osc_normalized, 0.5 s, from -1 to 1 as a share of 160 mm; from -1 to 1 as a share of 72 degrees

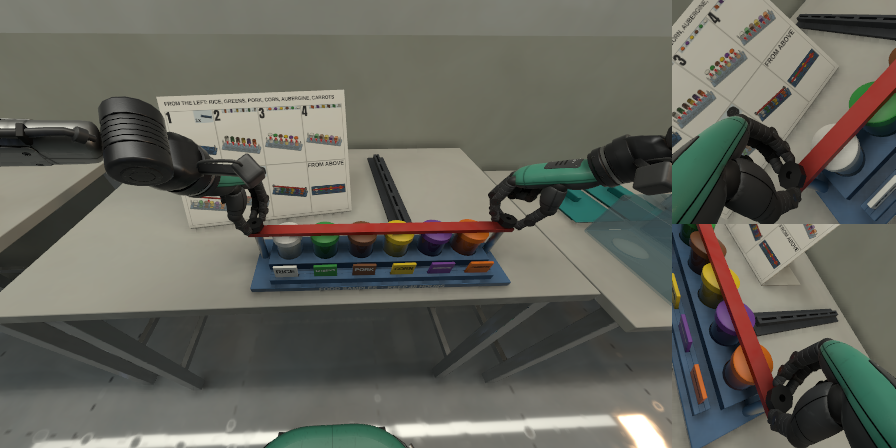R 466 -353 117, 0 0 -100, 77 64 0, 22, tips 14 29 124, 24 66 125, 5 66 124, -10 40 59, -21 40 54. L 473 139 118, -1 1 -100, -97 26 1, 22, tips 14 -27 124, 23 -65 125, 6 -62 123, -10 -41 61, -21 -40 55. Base. Head -2 34. Camera 161 -3 410, 72 -3 -70, -4 -100 1

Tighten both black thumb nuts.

[-0.007, -0.002, -0.005, -0.002, 0.001, -0.470, 0.85, 0.000, 0.000, 0.000, 0.000, 0.000, 0.000, 0.000, 0.000, 0.000, 0.001, 0.008, -0.015, -0.002, 0.006, -0.008, 0.000, -0.003, 0.001, 0.000, 0.005, -0.337, 0.85, 0.000, 0.000, 0.000, 0.000, 0.000, 0.000, 0.000, 0.000, 0.000, 0.001, -0.003, -0.019, -0.003, -0.004, -0.015, 0.000, 0.000, 0.000, 0.000, 0.000]
